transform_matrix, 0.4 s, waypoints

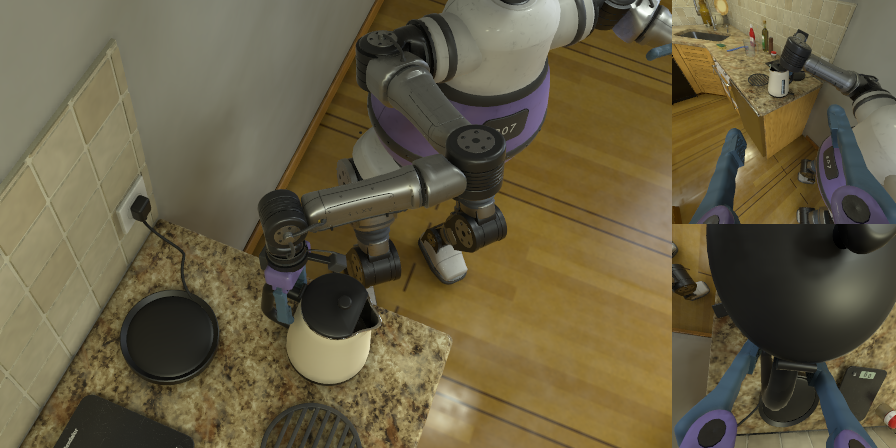R 395 -573 154, 25 2 -97, 68 -71 17, 50. L 367 105 437, 7 -91 -40, -92 -21 32, 100. Camera 865 -805 1367, -42 26 -87, 39 92 9
right matrix: 0.684 0.683 0.255 0.395 0.704 -0.710 0.015 -0.573 0.191 0.169 -0.967 0.154; gripper: 0.050
left matrix: 0.379 -0.923 0.071 0.367 -0.345 -0.212 -0.914 0.105 0.859 0.322 -0.399 0.437; gripper: 0.100

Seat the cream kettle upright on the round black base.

right matrix: 0.684 0.684 0.252 0.395 0.704 -0.710 0.016 -0.573 0.190 0.167 -0.968 0.154; gripper: 0.000
